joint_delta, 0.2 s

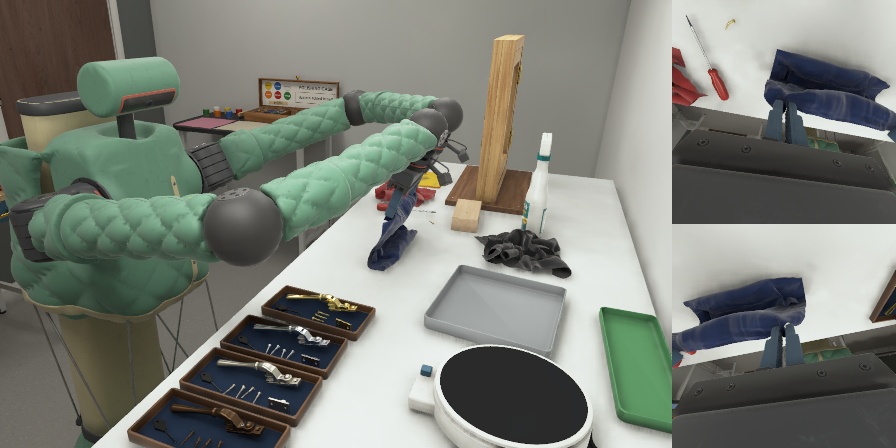R joints 103 8 -85 86 -59 101 -101, 669 197 136, -33 -2 -94, 6 -100 0, 7. L joints 118 61 -104 106 120 -109 51, 657 377 135, -33 -2 -94, 6 -100 0, 6. Torso joints 457. Base. Camera 1042 -834 558, -41 82 -39, 89 45 0

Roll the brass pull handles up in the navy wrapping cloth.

R486490496459502514473499 L481479497463502493483499 B500500500
